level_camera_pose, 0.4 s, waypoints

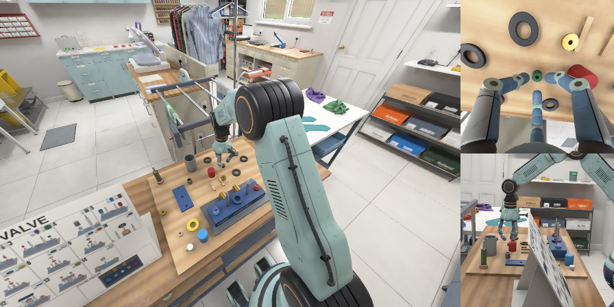R -38 581 544, 1 100 0, -98 0 -22, 31, tips 0 -23 146, 20 11 147, -21 12 147. Base. Camera 634, 0 69 72, 100 0 0
R491645386501600500402500478031t500500500i500500500m500500500 B500500500

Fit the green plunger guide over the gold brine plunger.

R491651386501600500402500478031
